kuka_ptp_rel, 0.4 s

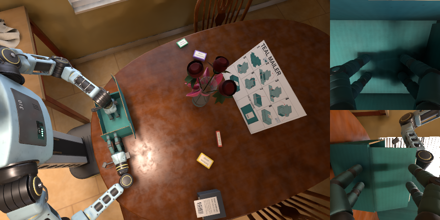R joints -12 46 -23 99 129 -66 -109, 315 -109 852, 0 99 -11, 0 11 99, 79, tips 18 -47 131, 19 48 131, -19 48 131, -19 -48 131. L joints 18 23 -55 109 28 -99 -32, 338 68 762, 0 0 -100, 1 100 0, 50, tips 19 33 131, 19 -33 131, -19 -33 131, -19 33 131. Torso joints 713. Base. Camera 511 -301 1825, 10 25 -96, 94 -34 1

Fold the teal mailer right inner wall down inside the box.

R: PTP_REL {A1 8.47, A2 9.46, A3 -10.52, A4 14.73, A5 -27.86, A6 13.26, A7 30.25}
R: GRIP(47.0)
R: SET_thumb({thumb_x 0.0, thumb_y 11.5, thumb_z -0.2})
R: SET_index({index_x 0.0, index_y -12.4, index_z -0.1})
R: SET_middle({middle_x 0.0, middle_y -11.8, middle_z -0.1})
R: SET_ring({ring_x 0.0, ring_y 10.5, ring_z -0.1})
L: GRIP(53.4)
